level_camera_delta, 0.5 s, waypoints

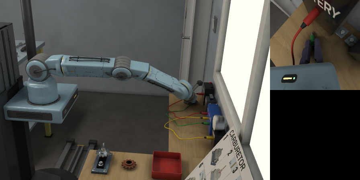R 352 784 1574, 51 64 58, 75 0 -66, 11. Base. Camera 799, 1 42 91, 100 -2 0

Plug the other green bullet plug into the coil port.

R497479496496510504489
